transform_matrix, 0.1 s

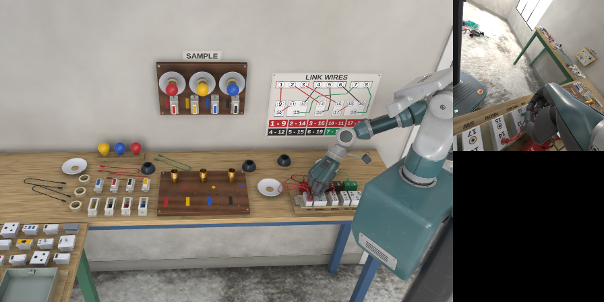R 375 -157 915, 0 5 -100, -8 100 5, 0, tips 17 40 107, 19 53 109, 6 44 74, -10 41 66, -21 39 59. Base. Camera -182 772 1916, 59 -51 -63, -63 -78 3
matrix: -0.996 -0.084 -0.002 0.375 -0.084 0.995 0.051 -0.157 -0.002 0.051 -0.999 0.915; gripper: 0.000; thumb: 0.017 0.040 0.107; index: 0.019 0.053 0.109; middle: 0.006 0.044 0.074; ring: -0.010 0.041 0.066; little: -0.021 0.039 0.059
base: 0.000 0.000 0.000

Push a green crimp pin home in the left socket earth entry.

matrix: -0.996 -0.084 -0.002 0.375 -0.084 0.995 0.051 -0.157 -0.002 0.051 -0.999 0.910; thumb: 0.018 0.044 0.104; index: 0.020 0.048 0.106; middle: 0.006 0.043 0.075
